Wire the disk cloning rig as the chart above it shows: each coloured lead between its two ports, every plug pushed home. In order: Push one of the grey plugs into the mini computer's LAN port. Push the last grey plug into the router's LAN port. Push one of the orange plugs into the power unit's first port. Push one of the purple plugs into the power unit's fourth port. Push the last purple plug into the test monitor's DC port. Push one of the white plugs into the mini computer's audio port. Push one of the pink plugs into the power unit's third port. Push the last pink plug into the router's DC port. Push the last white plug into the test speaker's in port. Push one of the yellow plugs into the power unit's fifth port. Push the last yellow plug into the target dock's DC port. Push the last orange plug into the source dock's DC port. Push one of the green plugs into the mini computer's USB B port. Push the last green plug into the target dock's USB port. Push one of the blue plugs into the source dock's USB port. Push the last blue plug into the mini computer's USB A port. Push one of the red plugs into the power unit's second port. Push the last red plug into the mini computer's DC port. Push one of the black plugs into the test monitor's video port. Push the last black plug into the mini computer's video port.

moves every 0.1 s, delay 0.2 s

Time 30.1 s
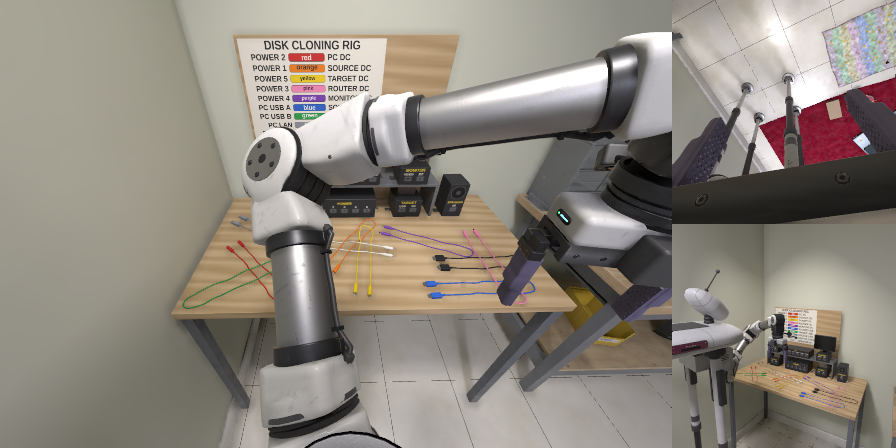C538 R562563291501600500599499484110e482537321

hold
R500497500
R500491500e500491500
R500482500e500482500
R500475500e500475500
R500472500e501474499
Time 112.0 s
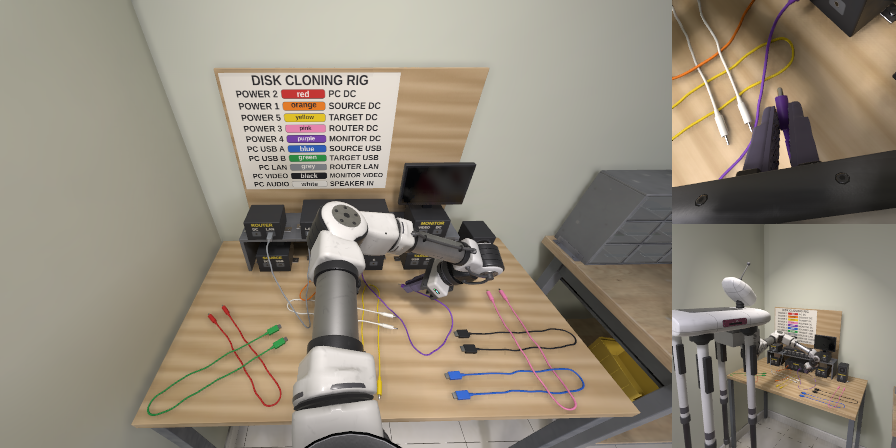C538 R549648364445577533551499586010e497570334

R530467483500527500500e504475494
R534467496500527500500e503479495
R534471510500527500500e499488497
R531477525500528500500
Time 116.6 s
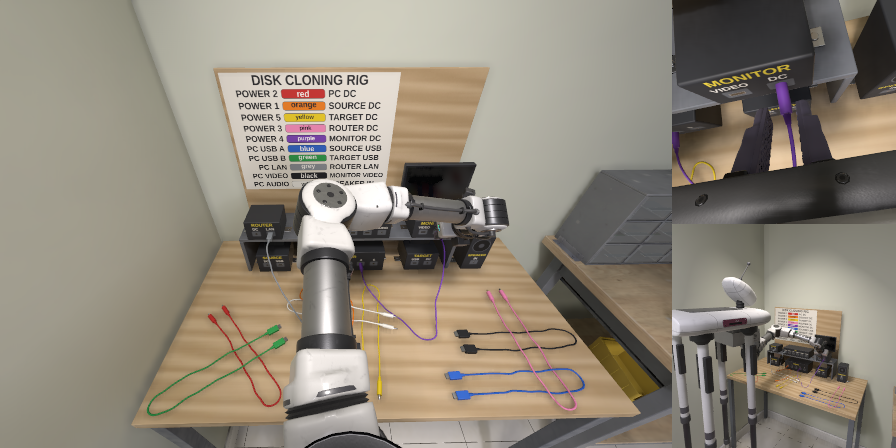C538 R576624391497578563600501503023e492560332

R481498457497523500500
R476503464496530500500
R474508469496533501500e438501479
R472512475495535502500e440505476
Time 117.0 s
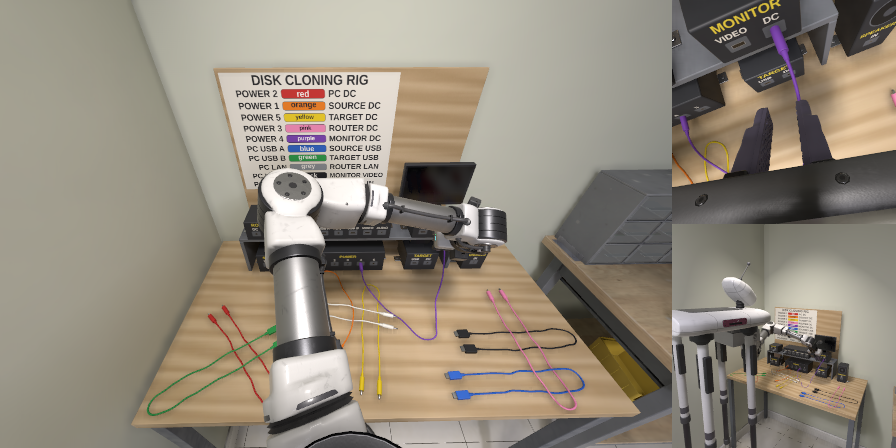C538 R570621374511579560598502480023e479554328

R472514478496536502500e445507474
R471516482496536502500e450511474
R470519484496535502500e456514475
R470521487497535503500e465518479
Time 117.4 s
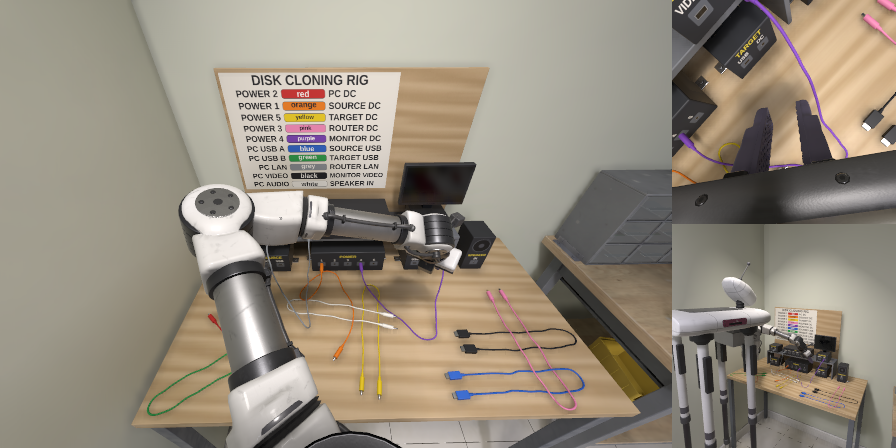C538 R559626364534583544578502437023e456555319

R470522490498535504500
R471523492498536504500
R471525493498536504500
R472527493499536505500e488533495
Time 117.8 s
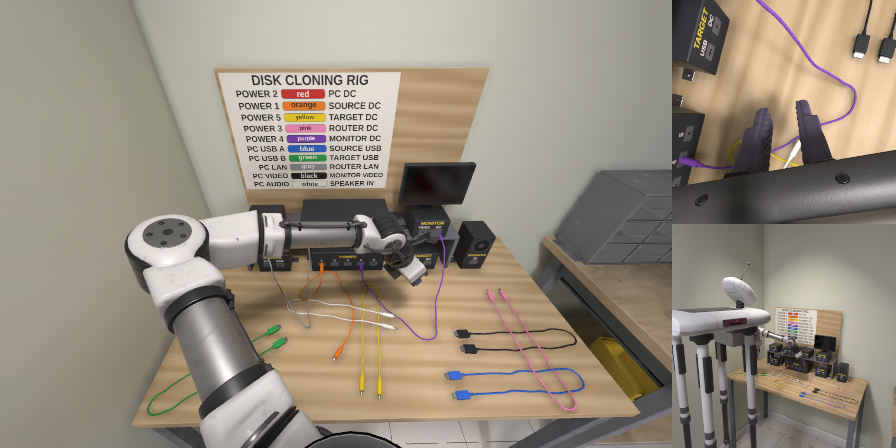C538 R547635359545587521540501408023e441562310

R472530494500534505500e494527498
R474534495501530504500e498525500
R476538496501524503500e498525500
R484536497501515503500
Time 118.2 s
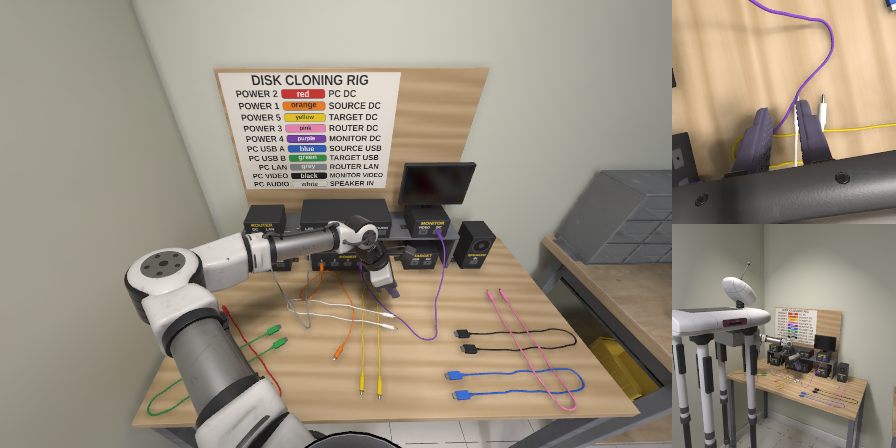C538 R536646356544590497493500400023e436576308

R493528498
R499516499
R500506500500500500500
hold
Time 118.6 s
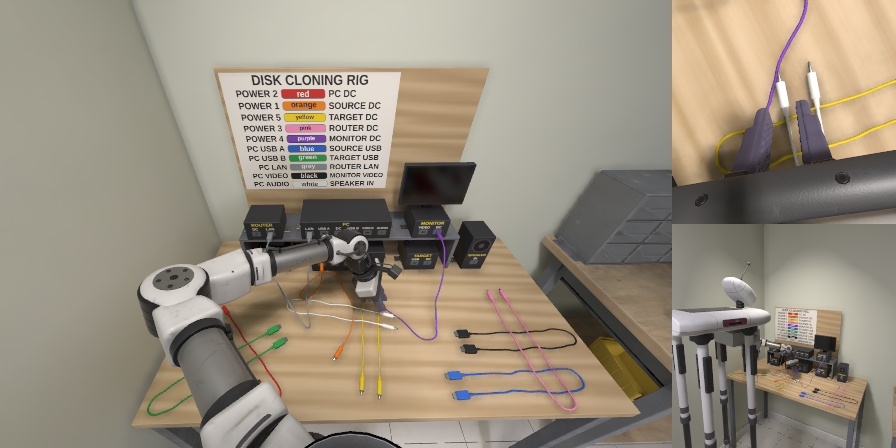C538 R531659354541591489475500403023e436584308

hold
R506505499500500500497
R511511499500501500500
R511517499e509508508
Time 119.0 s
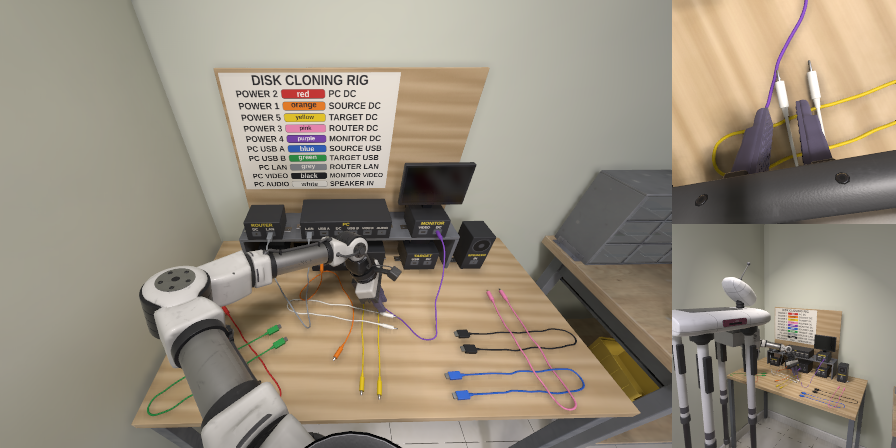C538 R531659354541591489475500403023e436585308

R506519500e506507505
R502517500
R500514500
hold
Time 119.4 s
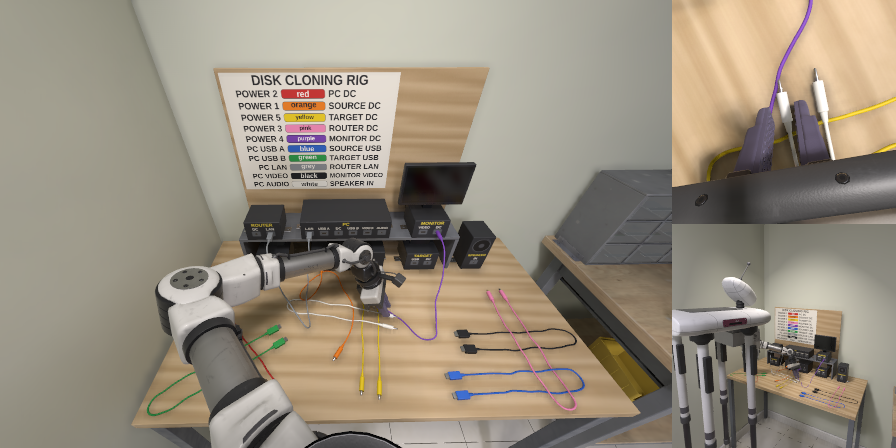C538 R534666354540591489474500404020e438588310

R500503500
hold
R500500499500500500480
hold
R500500500
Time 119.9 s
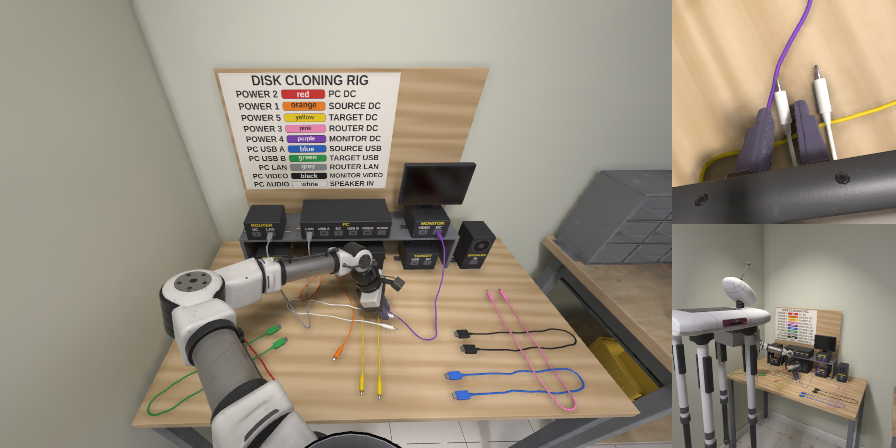C538 R534669354541591489474500403020e439590311

hold
hold
hold
hold
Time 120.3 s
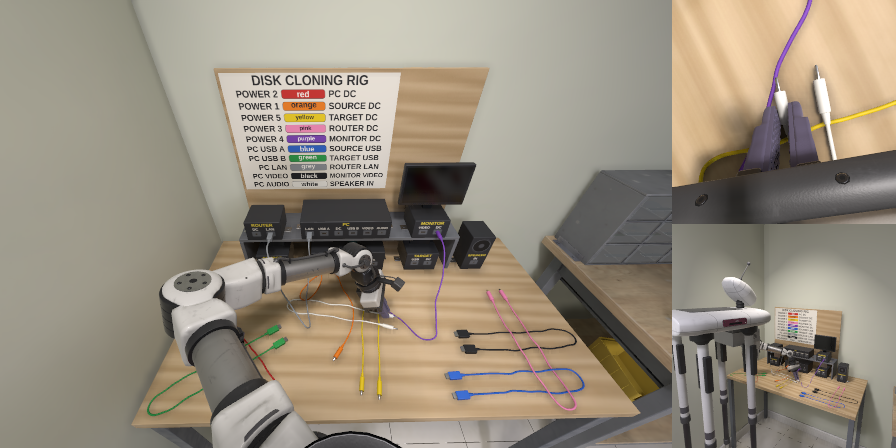C538 R534669354540591489474500403010e439590310

hold
R500491499
R500480498
R499465497e495480497
R498453496500500499500e492474494
R497441496499498498500
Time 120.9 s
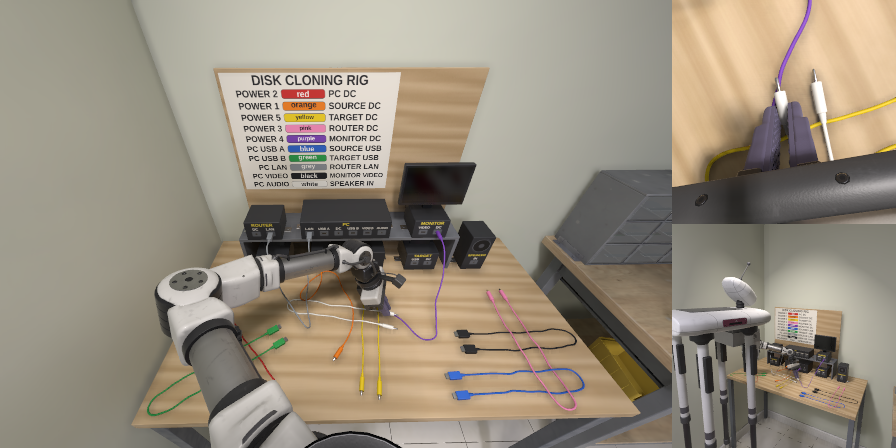C538 R534664354541591489474500403009e438589310

R496434496499497496500e487472486
R495432496499495495500e487474484
R494432497498494494500e486477482
R493433498498493492500e487481481
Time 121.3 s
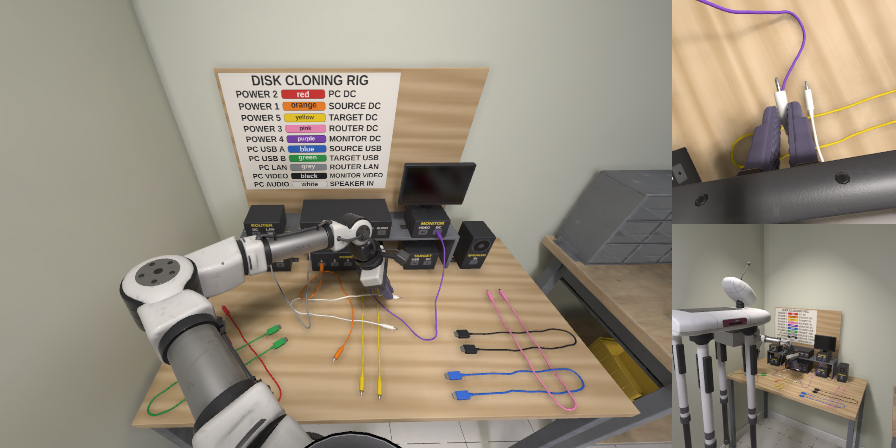C538 R533640352544589490477501403009e434578306

R493433499498493492500e487483481
R492434499498493492500e489484482
R492433500499492492500e491484483
R492433500499492491500e492484483
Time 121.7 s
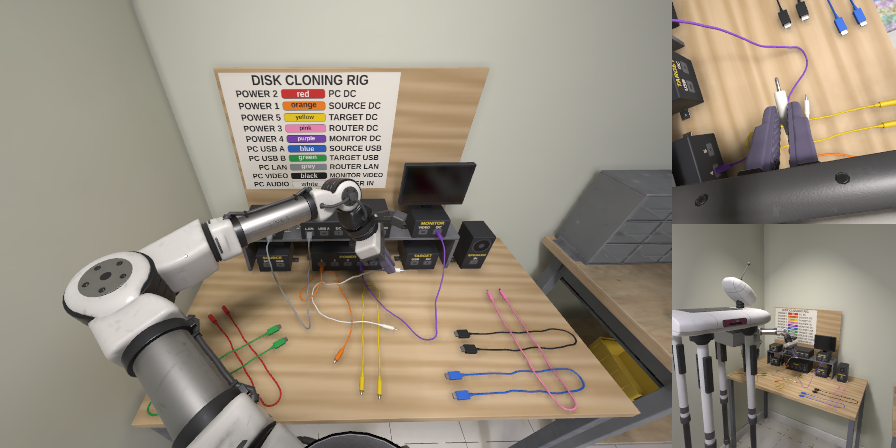C538 R530613351553584493487500401009e429569299

R492433500499492491500e494482484
R492434501499493492500e496483487
R492434502500493492500e498482488
R493434502500493492500e499483489
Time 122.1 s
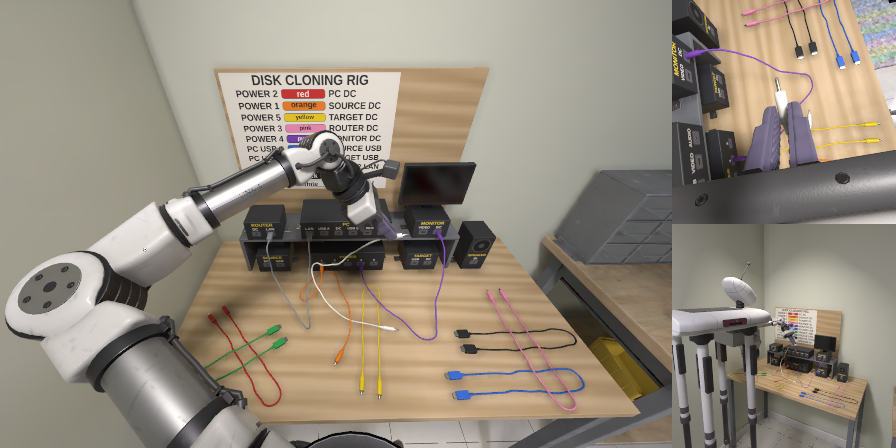C538 R527586352563578499499500400009e426562292

R493433501500492492500e500490495
R493433501501492491500e502495500
R493434501501493492500e504493502
R494434501501494493500e508491507
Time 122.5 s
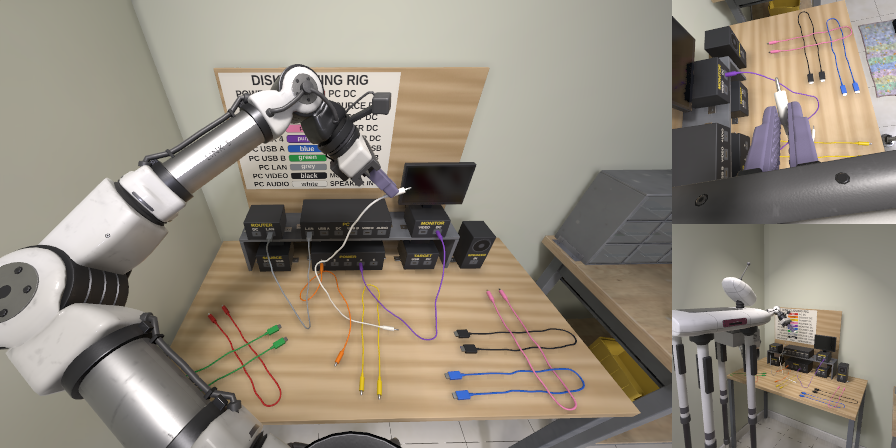C538 R524559352571571506509500400009e425555288

R495433501501494494500e512490514
R497440501501496495500e515492518
R497448501500498497500e518492520
R498456501500499498500e518488516
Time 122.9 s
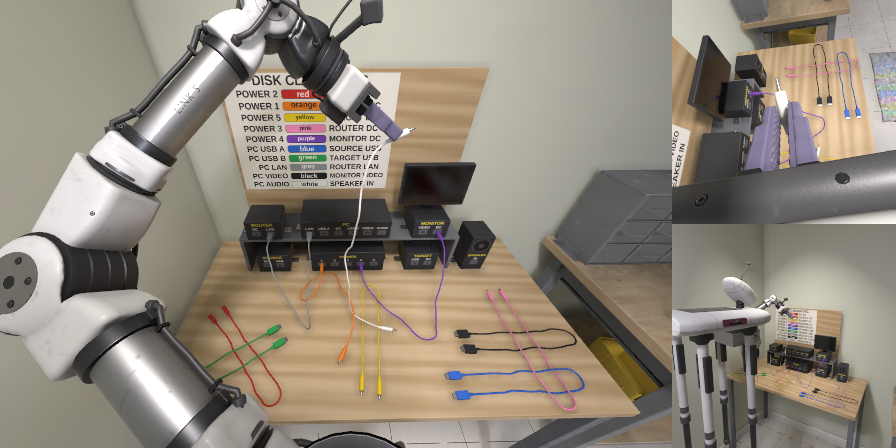C538 R521533353576563514518500402009e428552291

R499460500e519486515
R499462500e520484514
R499463500
R500468501
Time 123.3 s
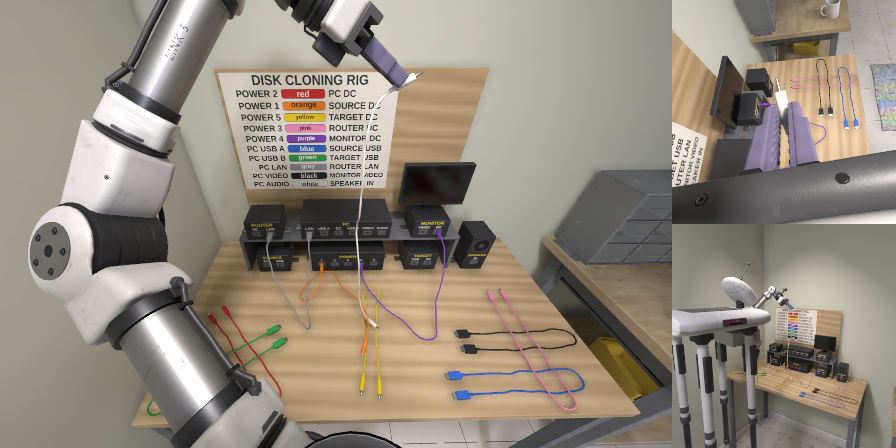C538 R521517353577562515520500402009e435547297

R500474500e516485505
R500485499
hold
R500500501
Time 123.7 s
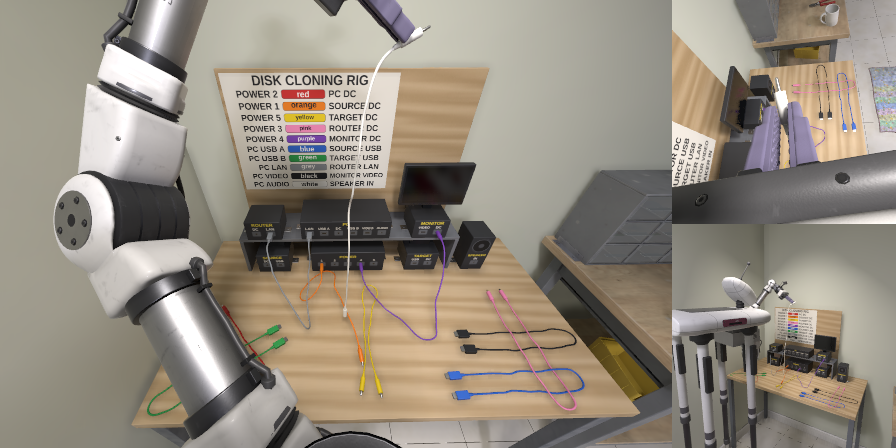C538 R520502353577562515520500402009e443540301

hold
hold
hold
hold
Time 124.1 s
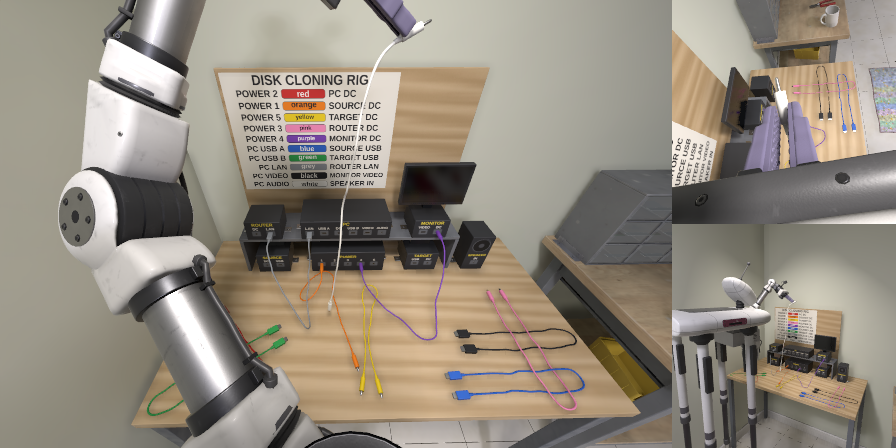C538 R520502353577562515520500402009e444539301

hold
hold
hold
hold
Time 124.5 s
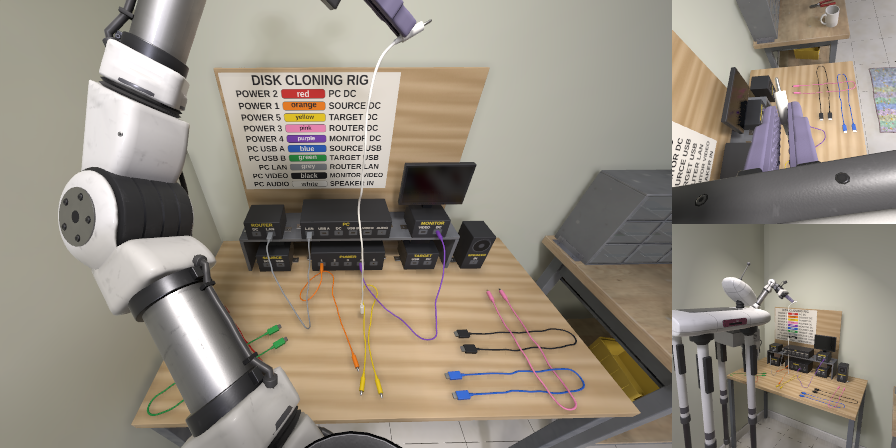C538 R520502353577562516520500402009e444539301

hold
hold
hold
hold
